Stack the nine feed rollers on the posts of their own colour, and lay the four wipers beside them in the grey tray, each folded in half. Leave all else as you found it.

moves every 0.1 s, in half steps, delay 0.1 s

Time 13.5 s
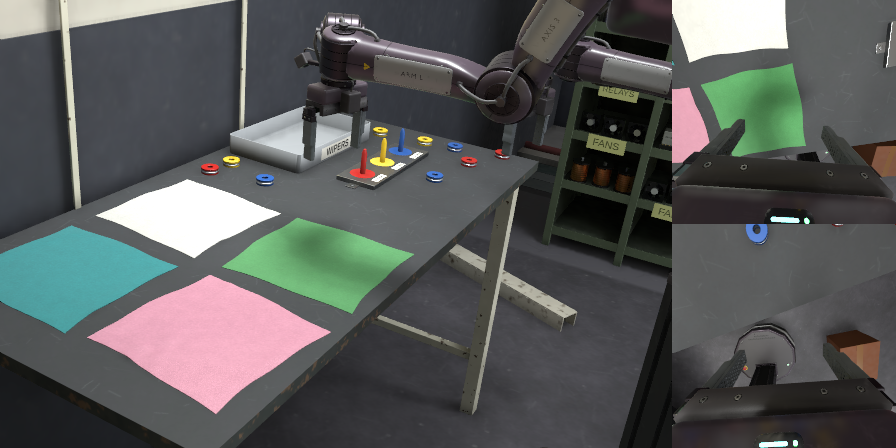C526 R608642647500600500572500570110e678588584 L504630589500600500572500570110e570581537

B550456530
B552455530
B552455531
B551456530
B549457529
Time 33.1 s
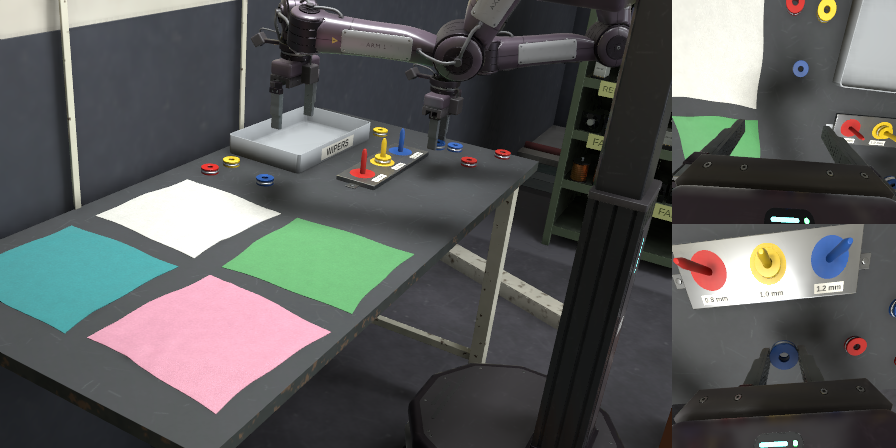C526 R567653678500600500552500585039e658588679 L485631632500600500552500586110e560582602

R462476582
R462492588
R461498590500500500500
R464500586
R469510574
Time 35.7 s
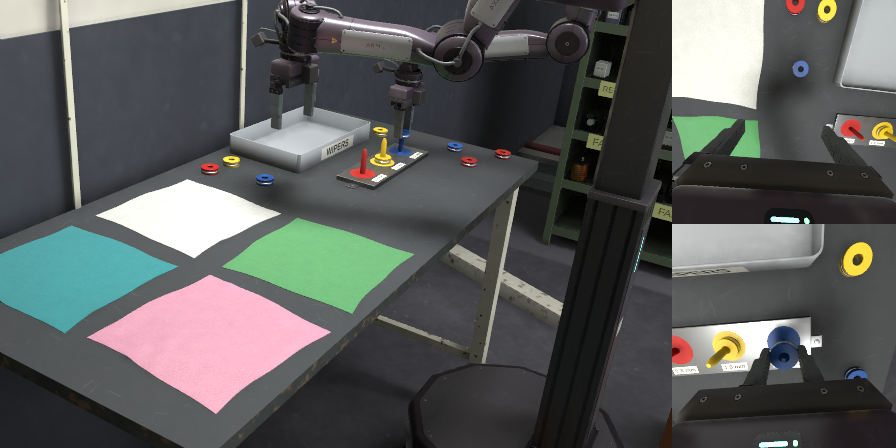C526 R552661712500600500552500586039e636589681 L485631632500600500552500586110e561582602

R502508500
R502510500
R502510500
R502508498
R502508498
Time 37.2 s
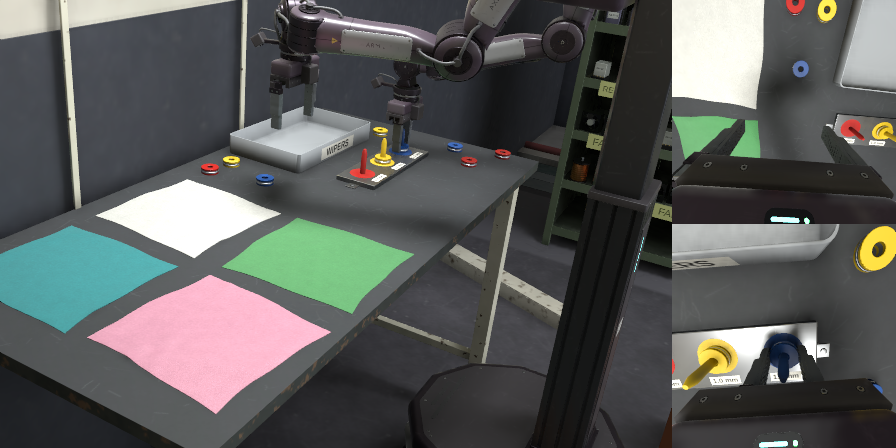C526 R552670712500600500552500586039e633588681 L485631632500600500552500586110e561582602

R502500498
hold
hold
R504500501500500500518
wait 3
R502500500
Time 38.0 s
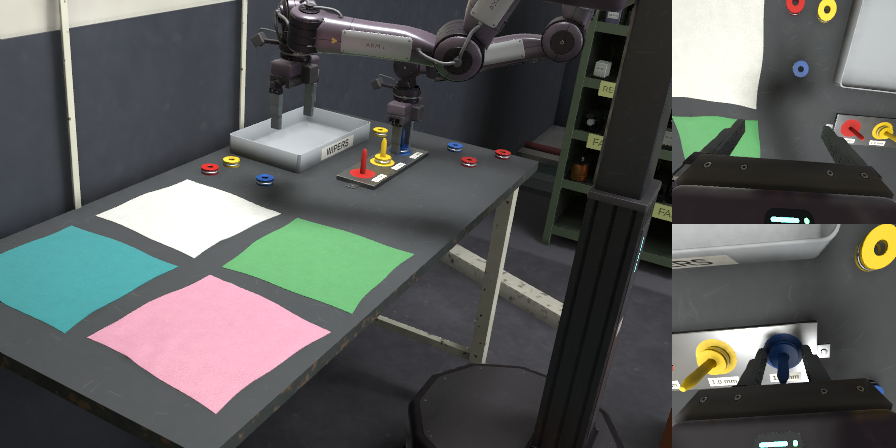C526 R552671712500600500552500586056e633588682 L485631632500600500552500586110e561582602

hold
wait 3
R502488498
R502474498
R502454500
R502436500
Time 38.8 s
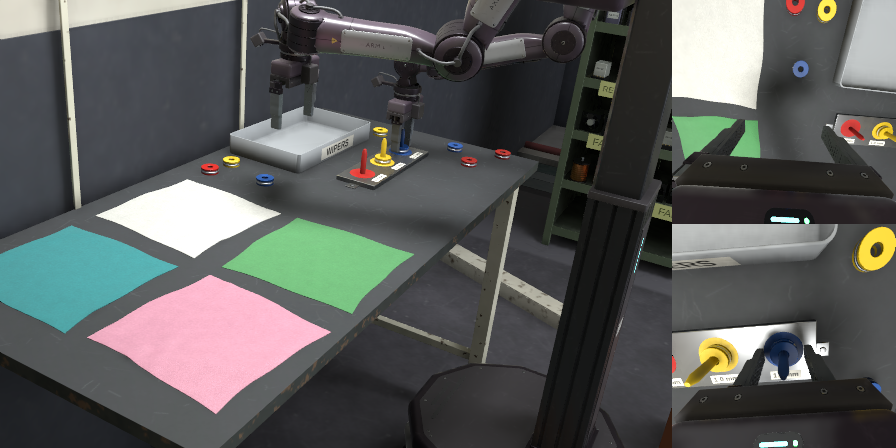C526 R552669712500600500552500586057e634588681 L485631632500600500552500586110e561582602

R510420503
R521418509
R549446523
R576478535
R587496540
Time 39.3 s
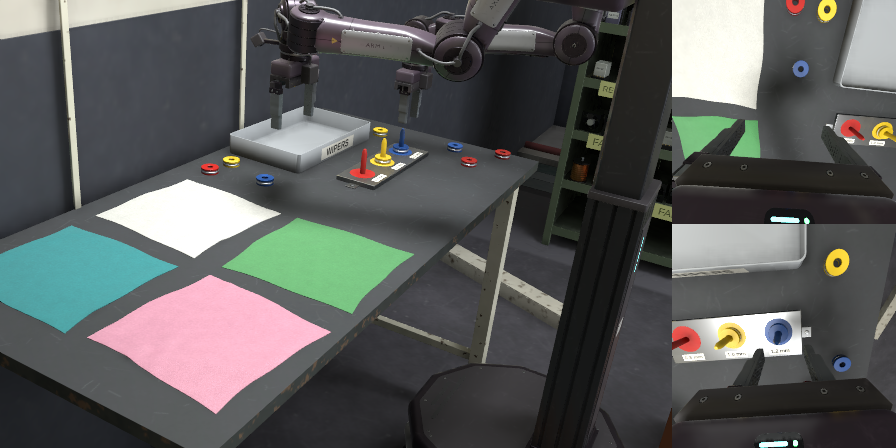C526 R557650714500600500552500586057e641589680 L485631632500600500552500586110e561582602

R589500543500502500500
R587504542
R585510540
R576530535
R563552529
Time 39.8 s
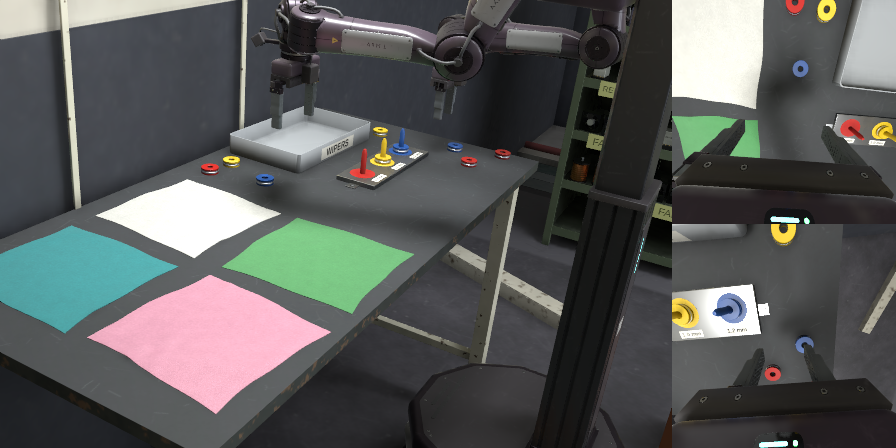C526 R580651726500600500552500585057e654588672 L485631632500600500552500586110e560582602

R540564518
R521566509
R508550503502500500500
R502528500
R500512498
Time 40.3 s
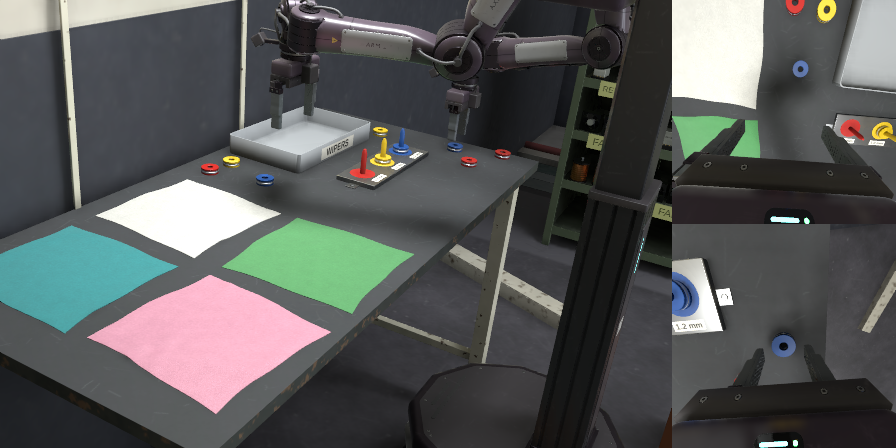C526 R590666730500600500552500585057e655588671 L485631632500600500552500586110e560582602

hold
hold
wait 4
R500498498
hold
hold
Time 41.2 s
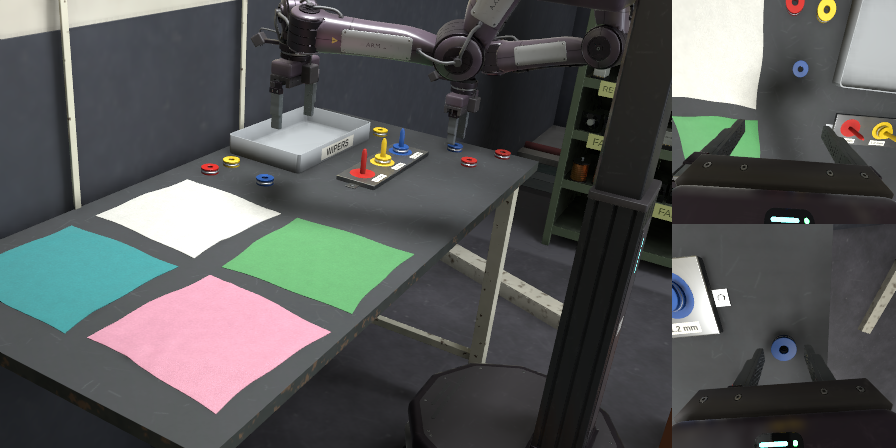C526 R590668730500600500552500585057e655588671 L485631632500600500552500586110e560582602

hold
R502504500
R502510498
R502518498
R500524500
R500522500
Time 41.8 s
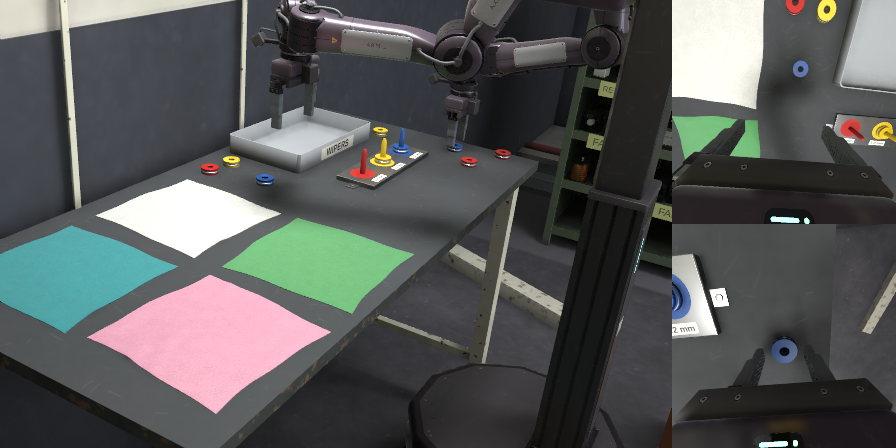C526 R590670730500600500552500585057e654588672 L485631632500600500552500586110e560582602

R502514498
hold
hold
R502498498500500500474
hold
hold
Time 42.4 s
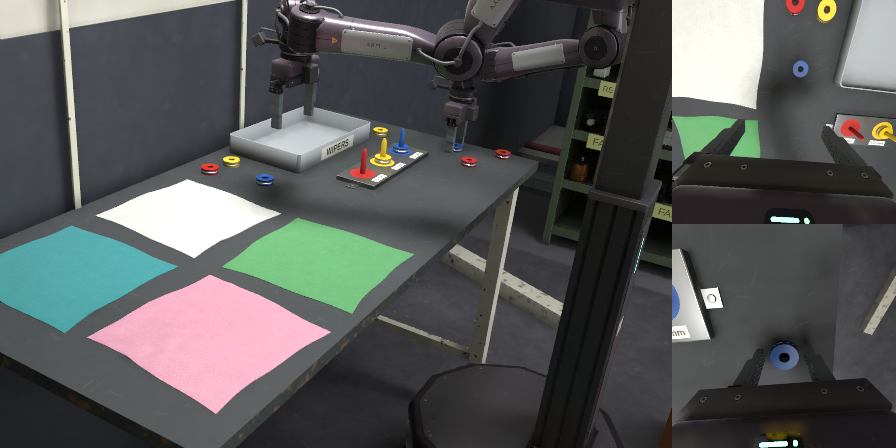C526 R590674730500600500552500585057e653588672 L485631632500600500552500586110e560582602

hold
hold
hold
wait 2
R502488500
R502474500
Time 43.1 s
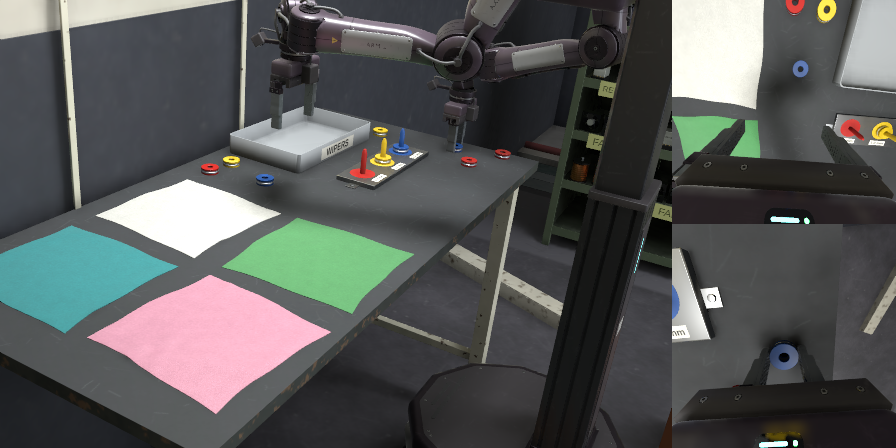C526 R590674730500600500552500585039e654588673 L485631632500600500552500586110e560582602

R500452498
R499432496
R491416493
R478412487
R453428477
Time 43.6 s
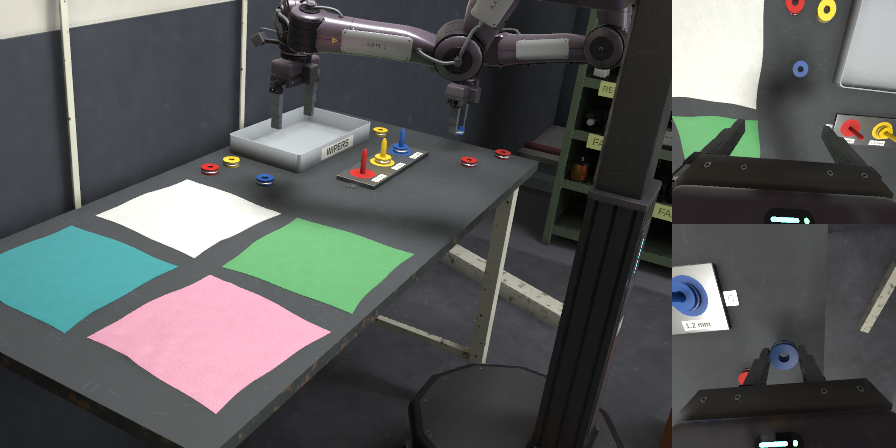C526 R589659729500600500552500585039e656588670 L485631632500600500552500586110e560582602

R430452468
R417476460
R413492456
R411498455
R415500458
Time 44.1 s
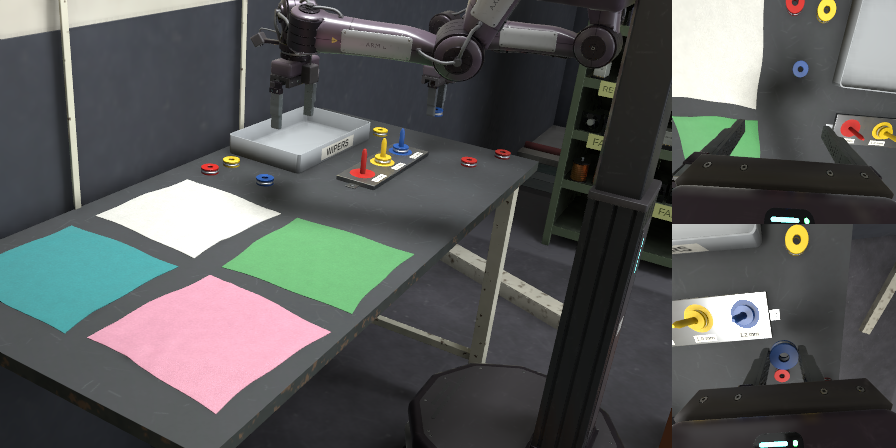C526 R570648720501600500552499585039e649589677 L485631632500600500552500586110e560582602

R428510464
R446522470
R468526481
R489522492
R502512498
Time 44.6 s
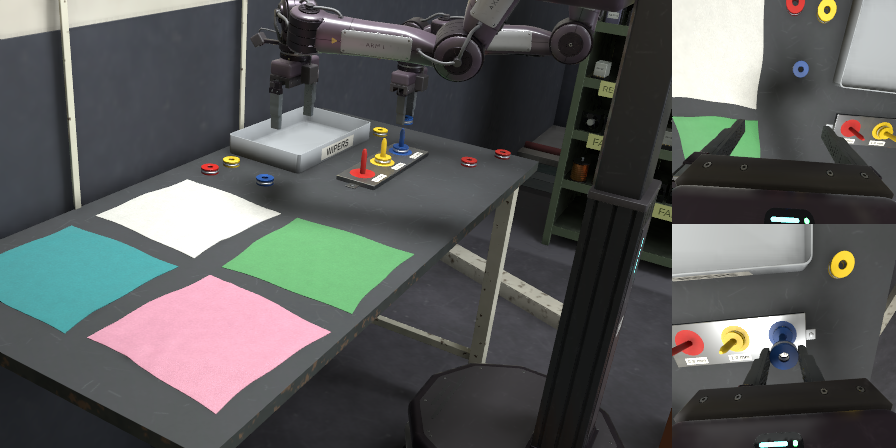C526 R552653712500600500552499585039e637589682 L485631632500600500552500586110e561582602

R504502501
hold
hold
hold
R502502500
R504504501
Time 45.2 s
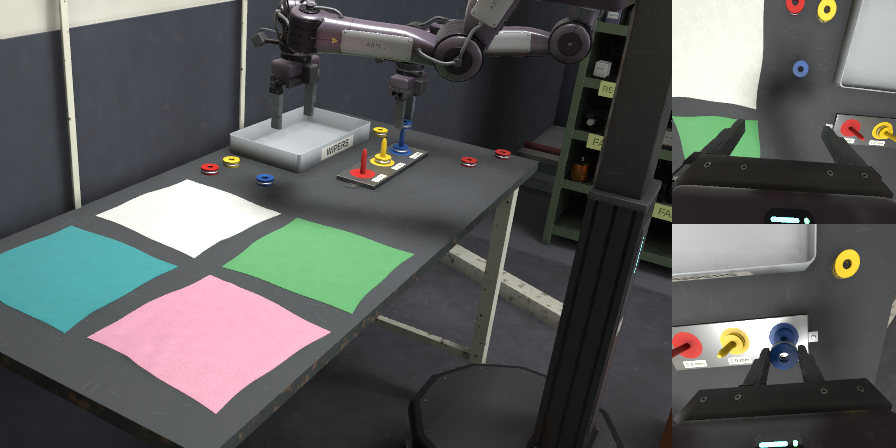C526 R552655712500600500552500585039e637589681 L485631632500600500552500586110e561582602

R504506501
R504508499
R502510498
R502510500
R502508500
